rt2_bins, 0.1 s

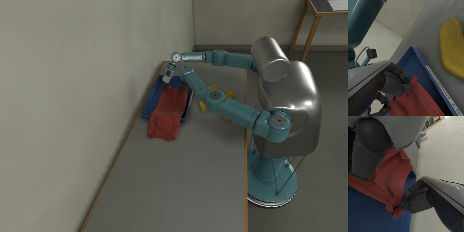R 760 -198 82, 37 -7 -93, 20 98 0, 0, tips 15 40 125, 21 54 126, 4 47 125. L 630 -201 82, 27 6 -96, -22 98 0, 0, tips 18 -44 124, 23 -59 124, 5 -46 125. Base. Camera 331 865 962, 25 -65 -72, -96 -23 -12

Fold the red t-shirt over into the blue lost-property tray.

0 128 128 122 128 128 128 255 128 128 128 128 128 128 128 128 128 128 128 122 128 128 128 255 128 128 128 128 128 128 128 128 128 128 128 128
